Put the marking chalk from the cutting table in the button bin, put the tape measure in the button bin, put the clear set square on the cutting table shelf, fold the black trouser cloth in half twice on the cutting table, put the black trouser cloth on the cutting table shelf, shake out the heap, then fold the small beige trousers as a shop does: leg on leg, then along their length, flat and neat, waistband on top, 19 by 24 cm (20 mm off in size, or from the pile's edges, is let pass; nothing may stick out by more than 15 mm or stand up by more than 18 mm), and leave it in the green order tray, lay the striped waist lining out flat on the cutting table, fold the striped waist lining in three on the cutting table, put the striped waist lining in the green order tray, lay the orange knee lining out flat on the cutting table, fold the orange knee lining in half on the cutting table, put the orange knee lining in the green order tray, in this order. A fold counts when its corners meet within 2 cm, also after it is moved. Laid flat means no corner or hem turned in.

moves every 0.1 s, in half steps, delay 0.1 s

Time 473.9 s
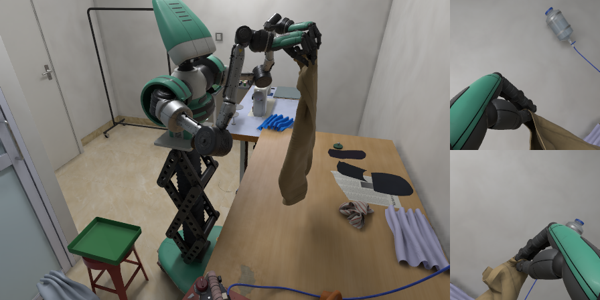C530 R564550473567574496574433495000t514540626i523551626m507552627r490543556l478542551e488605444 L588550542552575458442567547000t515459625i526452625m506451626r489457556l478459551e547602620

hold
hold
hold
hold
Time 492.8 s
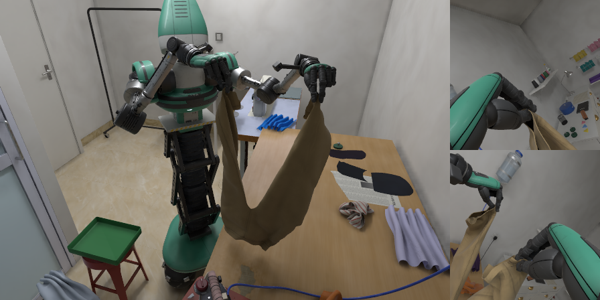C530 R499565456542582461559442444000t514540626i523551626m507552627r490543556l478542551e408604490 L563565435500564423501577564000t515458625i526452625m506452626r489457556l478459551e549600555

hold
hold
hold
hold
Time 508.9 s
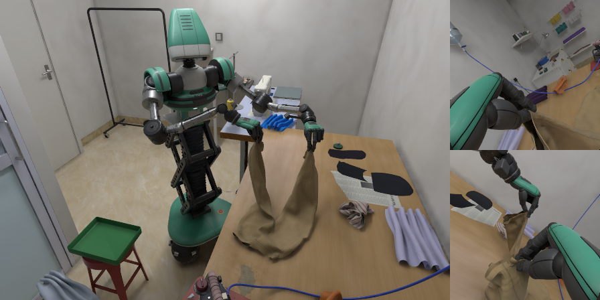C530 R536656540535593489588463470000t514540626i523551626m507552627r490543556l478542551e417646542 L595655521499581441501559581000t515458625i526452625m506451626r489457556l478459551e553647637

Re513528487 Le514536501
Re513528487 Le514534499
R498498500e513526487 Le514532499
Re513524489 L500498500e512528499
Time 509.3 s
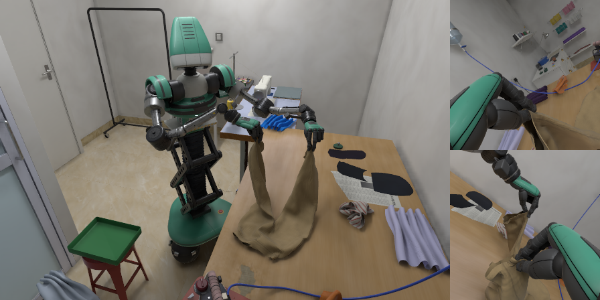C530 R536656540535593489588463470000t514540626i523551626m507552627r490543556l478542551e419652539 L595655521500581441501559581000t515458625i526452625m506451626r489457556l478459551e556655637

R500500500e513522491 Le512526497
Re511520491 Le510524497
Re509518491 Le508522497
R498500502e507514493 L500500500e508516499
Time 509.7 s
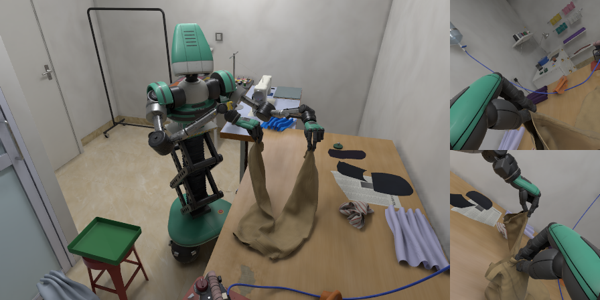C530 R536656540535593489588463470000t514540626i523551626m507552627r490543556l478542551e422657537 L595655521500581441501559581000t515458625i526452625m506451626r489457556l478459551e558661636

Re506512495 L498500500e506512499
L498502500e502510500
hold
hold
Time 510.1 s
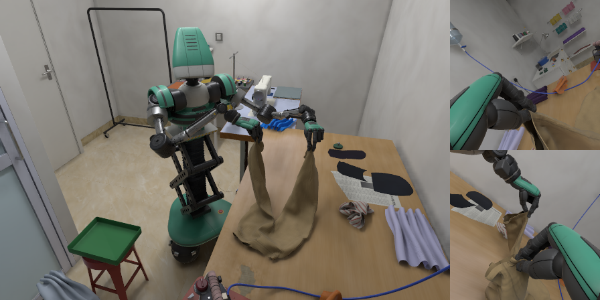C530 R536656541535593489588463470000t514540626i523551626m507552627r490543556l478542551e424659535 L595655521499581441501559581000t515458625i526452625m506451626r489457556l478459551e560663636

hold
hold
R503510508 L503508510
R508516519500498502500 L506516519
R512524533500496502500 L512526533502500500500
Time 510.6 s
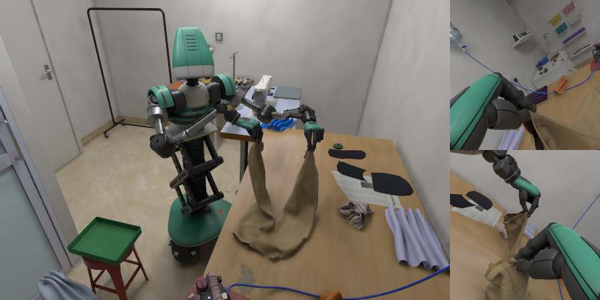C530 R536657541535593489588463470000t514540626i523551626m507552627r490543556l478542551e424660535 L595656521499581441501559581000t515458625i526452625m506451626r489457556l478459551e560664636

R514530541500494502500 L515530543
R515532545500494502500 L515534547502500502500
R515532545500496504500 L515534545504500502500
R515534545500496504500 L515532545
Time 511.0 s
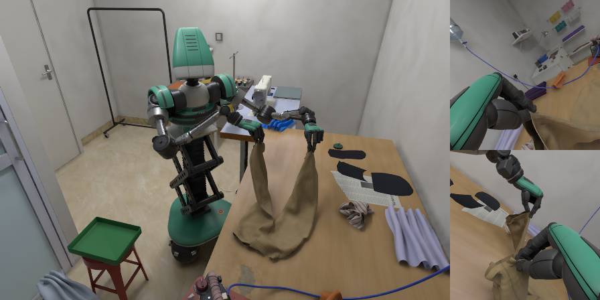C530 R539663549534594490590465473000t514540626i523551626m507552627r490543556l478542551e427662537 L598662529499581442501558581000t515458625i526452625m506451626r489457556l478459551e560668643

R517534544500494502500 L515532545504500500500
R517532544502494502500 L515532547
R515532545502494504500 L515534545
R515532545500496504500 L515534545504500500500
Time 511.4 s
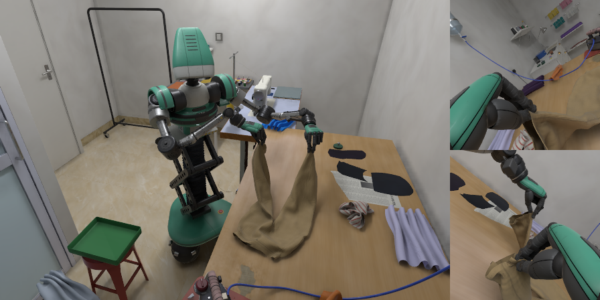C530 R542670558532594492591467476000t514540626i523551626m507552627r490543556l478542551e431666540 L601669539500583444501556583000t515458625i526452625m506451626r489457556l478459551e561671652

R515534545500496502500 L515534545
R517532544500494502500 L515532545504500502500
R515534543500494502500 L515534545
R515534543500494504500 L515536545504500500500
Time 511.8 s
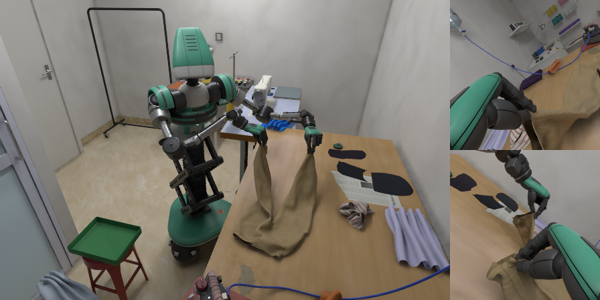C530 R546677568530595493593469479000t514540626i523551626m507552627r490543556l478542551e435669544 L604676548500584446501554584000t515458625i526452625m506451626r489457556l478459551e560673659

R515536543500494504500 L515538543504502500500
R513536543500494502500e516508514 L512536541504502500500
R512538541500494502500 L512538541504500502500
R512538541500494504500 L512538541504500502500
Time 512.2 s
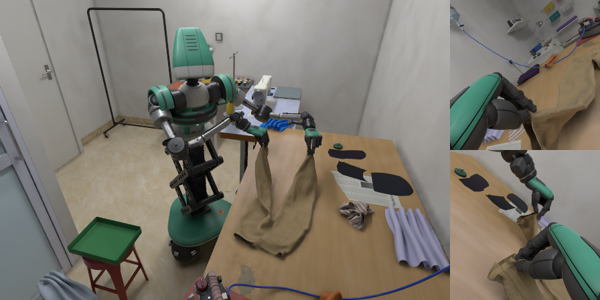C530 R549685577528596495594472483000t514540626i523551626m507552627r490543556l478542551e439671547 L608684558499585447501553585000t515458625i526452625m506451626r489457556l478459551e559675666

R513538543502494504500 L515538543504500500500
R514538541502494502500 L513538543504500500500
R514538541500494502500 L512538541504500500500
R512538541500494504500 L512538541504500500500
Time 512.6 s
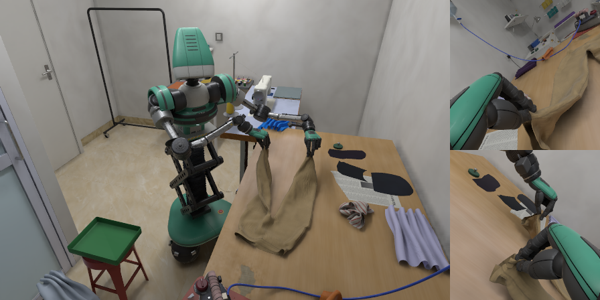C530 R552693586526597497596474487000t514540626i523551626m507552627r490543556l478542551e442674552 L611692566499586450501550586000t515458625i526452625m506451626r489457556l478459551e557677671

R513536543500494502500 L512538541504500500500
R514538539500494502500 L512538541504500500500
R512540539500494504500e518506520 L512540539504500500500
R512540539500494504500e519494512 L512542537504500502500
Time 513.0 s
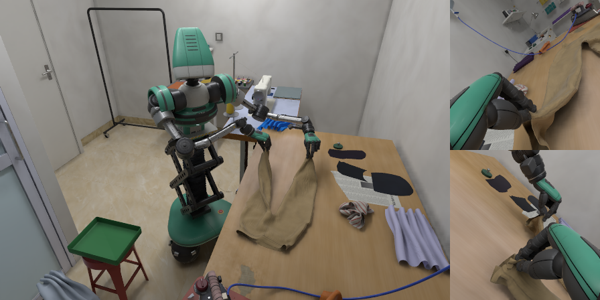C530 R555702594524597498597476491000t514540626i523551626m507552627r490543556l478542551e446676557 L613700575500588452501548588000t515458625i526452625m506451626r489457556l478459551e555678675

R512540537500494504500e521486506 L512542535504500502500
R509532529500494502500e519484504 L509532529504500500500
R506524519500496502500e512490503 L504524522
R503512512e506494501 L501512510
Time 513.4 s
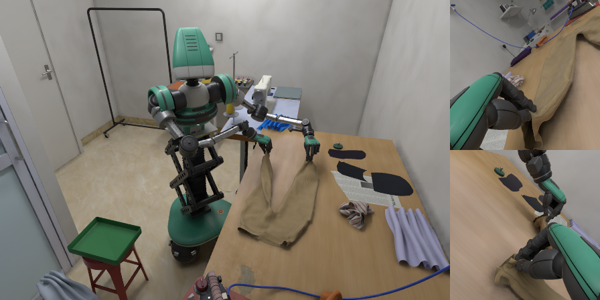C530 R557710602521598499598479495000t514540626i523551626m507552627r490543556l478542551e450674559 L616709582499589454501546589000t515458625i526452625m506451626r489457556l478459551e554680678

hold
hold
hold
hold
L500500502
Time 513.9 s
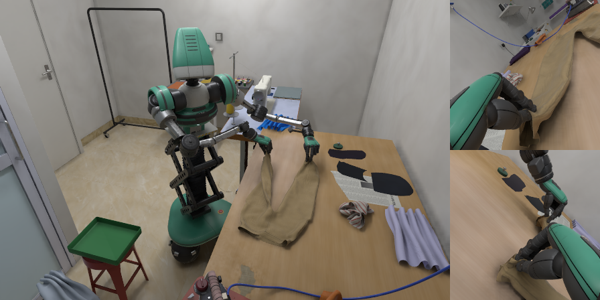C530 R558711603521598499598479496000t514540626i523551626m507552627r490543556l478542551e451673559 L616711584500589454501546589000t515458625i526452625m506451626r489457556l478459551e554680678

L496506504
L493516507502500500500
L489526509
L485534514504500500500
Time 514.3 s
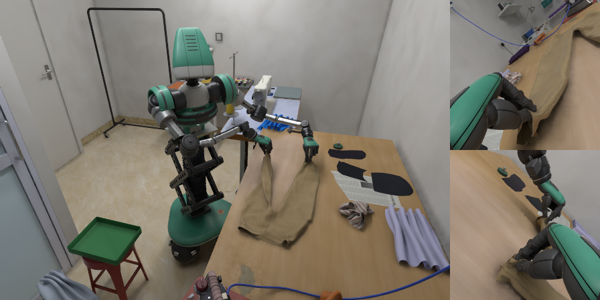C530 R558711603521598499598479496000t514540626i523551626m507552627r490543556l478542551e451673559 L615713585500589455501545589000t515458625i526452625m506451626r489457556l478459551e553680679

L482536516e490504517
L482536516504500500500e490504517
L485530512
R498500500 L491522507502500502500
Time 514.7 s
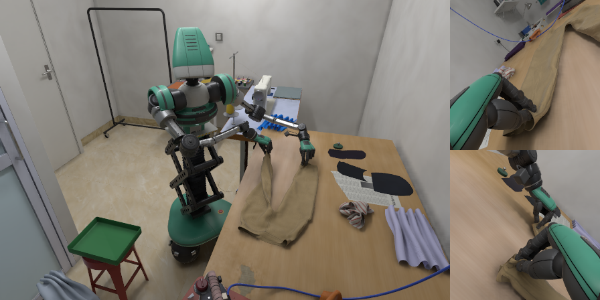C530 R558711603521598499598479496000t514540626i523551626m507552627r490543556l478542551e451673559 L612720587500590457501543590000t515458625i526452625m506451626r489457556l478459551e551682682

L496510504
hold
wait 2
Lm498516490
Lt503474488i495509496m499511493r500501501l500500501
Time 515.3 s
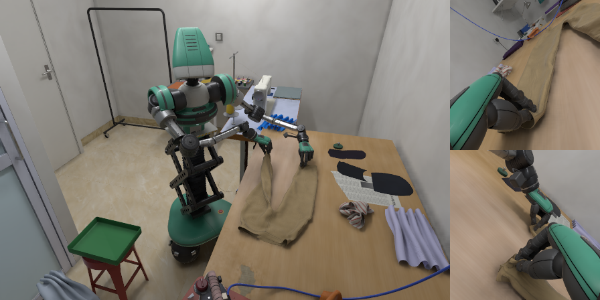C530 R558711603521598499598479496000t514540626i523551626m507552627r490543556l478542551e451673559 L611723588499591458501542591000t515458625i526452625m506451626r489457556l478459551e550683682

Lt501495496i498496499m500495497
Lt500515500i500482501m500485499r501503506l501502504
Lt500522500i499478500m501480500r500502506l501502507
Lt500524501i498479500m501479501r500501505
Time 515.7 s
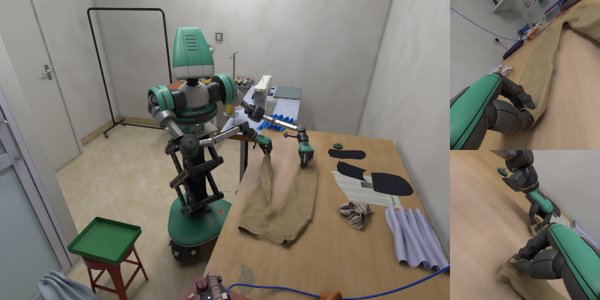C530 R558711603521598499598479496000t514540626i523551626m507552627r490543556l478542551e451673559 L611723588499591458501542591005t515462624i525442625m506442624r490459559l478460554e550683682

Lt500512500i498490500m501489501
Lt500503500i499498500m500496500r500500502l500500502
Lt500499500m500501500r500500502
L500498502r500500502
Lr500500502
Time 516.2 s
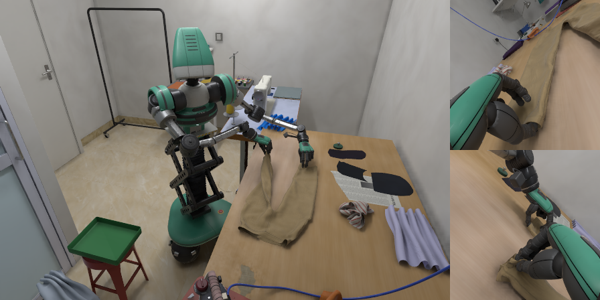C530 R558711603521598499598479496000t514540626i523551626m507552627r490543556l478542551e451673559 L611723588499591458501542591035t515479624i523428626m506428625r490460564l478461559e550683682

L500498502
hold
L500498502
hold
L500498502
hold
L500500502
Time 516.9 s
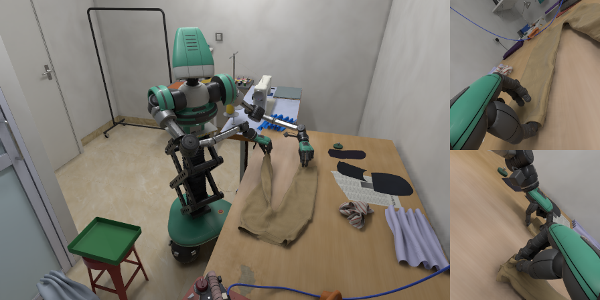C530 R558711603521598499598479496000t514540626i523551626m507552627r490543556l478542551e451673559 L612722589499591458501542591035t515478624i523428626m506428625r490460566l478461559e550683683

L498500502
hold
hold
L505482514
L509464525
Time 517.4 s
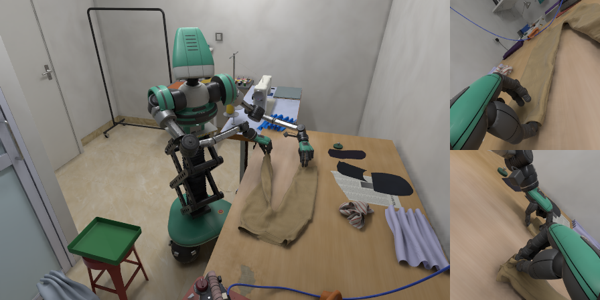C530 R558711603521598499598479496000t514540626i523551626m507552627r490543556l478542551e451673559 L611722589499591458501542591035t515478624i523428626m506428625r490460566l478461559e550683683

L509436527502500500500
L506416519506502499500
L503402508510504499500
L500398500512504501500e534444517
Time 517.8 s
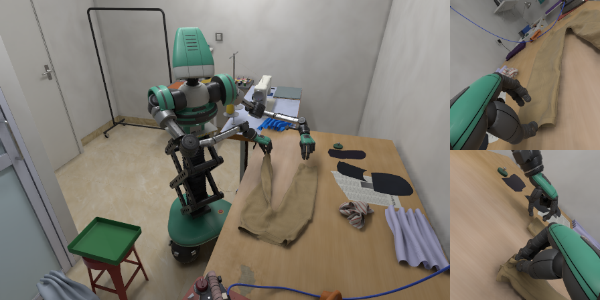C530 R558711603521598499598479496000t514540626i523551626m507552627r490543556l478542551e451673559 L613710594500591459501541591035t515478624i523428626m506428625r490460566l478461559e552677688

L500396496510502501500e535440510
L500396496510502499500
L500396496510504499500
L500398496512504501500
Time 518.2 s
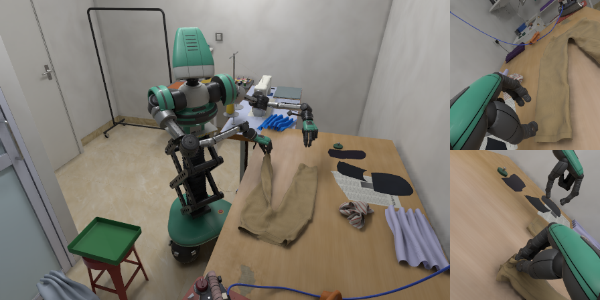C530 R558711603521598499598479496000t514540626i523551626m507552627r490543556l478542551e451673559 L613688594499594467503533594035t515478624i523429626m506428625r490460566l478461559e559665691

L499396494512504501500
L499396494512504501500
L500396496510504499500
L500400496510502499500
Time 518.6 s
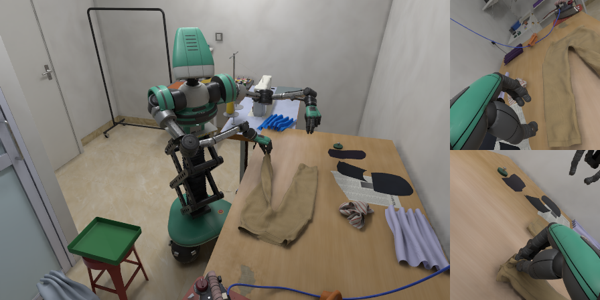C530 R558711603521598499598479496000t514540626i523551626m507552627r490543556l478542551e451673559 L613667594498597476506524597035t515478624i523429626m506428625r490460566l478461559e565655686

L498416496508502499500
L498438496506502499500
L500468498
L500488500
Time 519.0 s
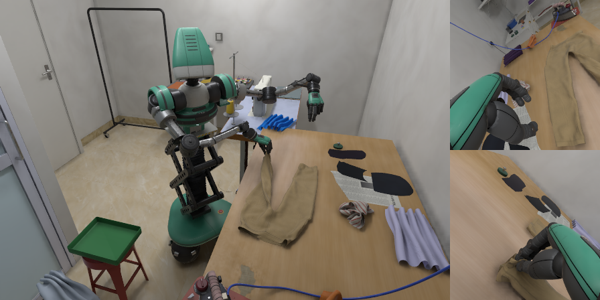C530 R558711603521598499598479496000t514540626i523551626m507552627r490543556l478542551e451673559 L613649594499598482508518598035t515478624i523429626m506428625r490460566l478461559e569649678

L500498500
hold
R500496500
R500486496e505484489
R499470492500502500500e510466481
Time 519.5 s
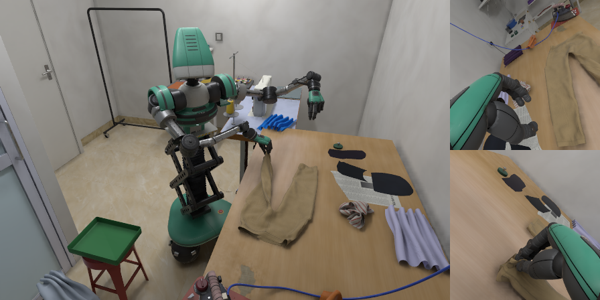C530 R558711603521598499598479496000t514540626i523551626m507552627r490543556l478542551e451673559 L613648594499598482508518598035t515478624i523429626m506428625r490460566l478461559e569648677

R499454486500506502500e512454477
R500440484500506504500e516444476
R500434484500506504500e516440476
R500432484500508502500e514434476
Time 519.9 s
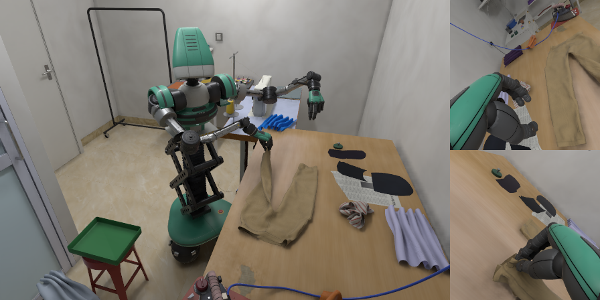C530 R558704601520598499598480493000t514540626i523551626m507552627r490543556l478542551e453664554 L613648594499598482508518598035t515478624i523429626m506428625r490460566l478461559e569648677

R500434482500508502500e510434479
R498436482500506504500e508432483
R499446486500506502500e505446487
R499460490500504502500e503456492
